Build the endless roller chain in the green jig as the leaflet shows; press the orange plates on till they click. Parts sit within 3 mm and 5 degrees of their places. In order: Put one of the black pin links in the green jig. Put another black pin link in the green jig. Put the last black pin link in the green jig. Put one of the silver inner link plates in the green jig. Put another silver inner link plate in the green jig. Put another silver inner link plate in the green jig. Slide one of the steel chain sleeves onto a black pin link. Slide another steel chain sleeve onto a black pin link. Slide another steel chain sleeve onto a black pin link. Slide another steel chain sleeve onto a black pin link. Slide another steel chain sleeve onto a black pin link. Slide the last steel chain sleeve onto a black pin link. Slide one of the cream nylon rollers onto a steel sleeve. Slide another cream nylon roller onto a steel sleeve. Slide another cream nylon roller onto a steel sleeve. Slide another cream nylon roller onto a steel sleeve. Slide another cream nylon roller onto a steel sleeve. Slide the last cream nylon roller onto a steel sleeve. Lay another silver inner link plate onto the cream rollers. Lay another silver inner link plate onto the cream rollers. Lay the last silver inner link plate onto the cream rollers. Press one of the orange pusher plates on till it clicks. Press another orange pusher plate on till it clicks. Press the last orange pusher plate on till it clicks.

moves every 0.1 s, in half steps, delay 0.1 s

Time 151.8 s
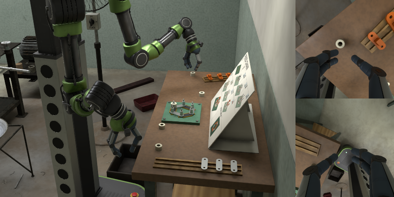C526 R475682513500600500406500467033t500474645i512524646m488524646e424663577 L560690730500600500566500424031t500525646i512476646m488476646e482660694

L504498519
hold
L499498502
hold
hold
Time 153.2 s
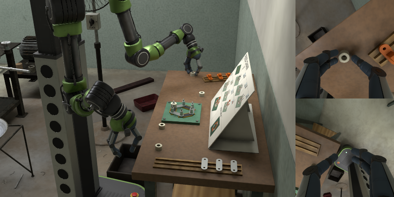C526 R475682513500600500406500467033t500474645i512524646m488524646e424663577 L561701734500600500566500425030t500524646i512477646m488477646e482660695

Lt500494499i500504500m500504500
L498500499t500494499i500505500m500504500
L498498499500498500500t500495500m500504500
Lt500501500i500499500m500501500
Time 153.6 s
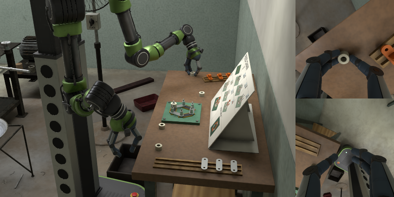C526 R475682513500600500406500467033t500474645i512524646m488524646e424663577 L561702734500600500566500425021t500519646i512481647m488480647e482660695

Lt500497499i500503499m500502499
Lt500492497i500506498m500505498
Lt500489496i500509497m500507498
Lm500507498
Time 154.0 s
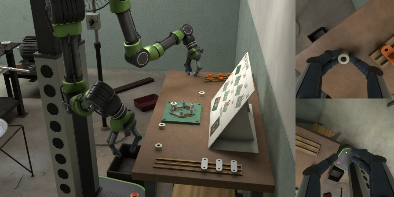C526 R475682513500600500406500467033t500474645i512524646m488524646e424663577 L561702734500600500566500425019t500518645i512481647m488481646e482660695

L497496501t500490496i500509497m500508498
L497486501
L498474499
L497452489500504500500t500491497
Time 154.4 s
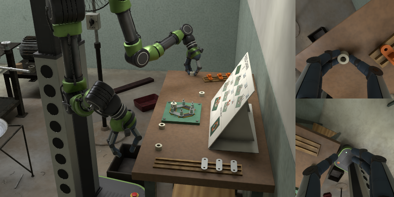C526 R475682513500600500406500467033t500474645i512524646m488524646e424663577 L561700734500600500566500425019t500517645i512481646m488481646e482660695

L494438475499506502500
L486440447498510503500
L482454420499512506500
L475472392499516506500
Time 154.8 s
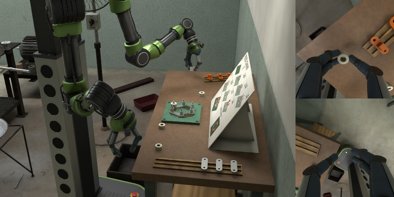C526 R475682513500600500406500467033t500474645i512524646m488524646e424663577 L559691727498600500563501422019t500517645i512481646m488481646e482661693

L473482377499518506500
L470488368496520507500
L471490366496520507500
L470492368495522508500
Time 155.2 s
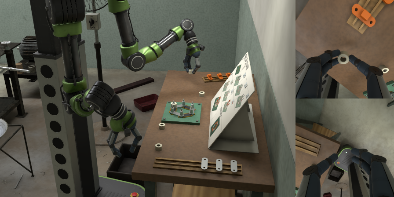C526 R475682513500600500406500467033t500474645i512524646m488524646e424663577 L555688708495600500555502416019t500517645i512481646m488481646e477662687

L470492368496522510500
L470492368495522508500
L473492367496522507500
L473492367495522508500
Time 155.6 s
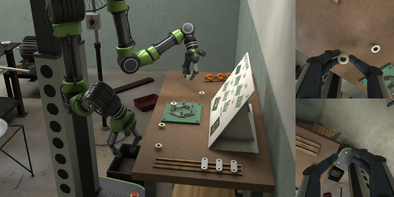C526 R475682513500600500406500467033t500474645i512524646m488524646e424663577 L550687685490599499543503410019t500517645i512481646m488481646e471663682

L473492367495522508500
L470492368493522507500
L470492368493520507500
L471492369494520506500
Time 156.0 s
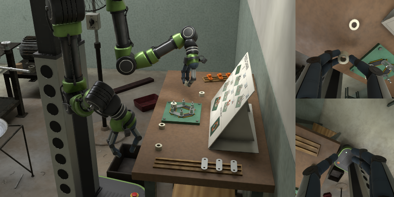C526 R475682513500600500406500467033t500474645i512524646m488524646e424663577 L545686659484599498529503404019t500517645i512481646m488481646e469663679

L472492371494518506500
L475496382494516506500
L479500397494512506500
L484510424495510504500
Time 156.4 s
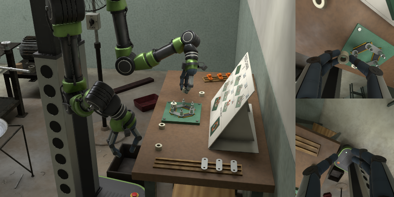C526 R475682513500600500406500467033t500474645i512524646m488524646e424663577 L540685638481598498519502402019t500517645i512481646m488481646e470663677

L491518450
L494524475497504501500
L498524492
L497518501
